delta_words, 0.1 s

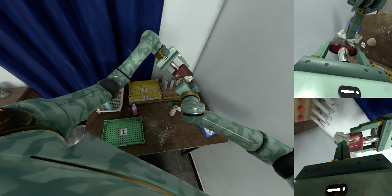R 191 352 376, 13 20 97, -75 -61 23, 2. L 172 323 419, 76 58 -31, -65 74 -20, 76. Base. Head 24 53. Camera 637, 0 79 61, 100 0 0

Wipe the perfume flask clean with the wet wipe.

R left 20 up 11 away 7 tipaway 0 open 1 L left 1 tipnear 2 close 10 B500500500
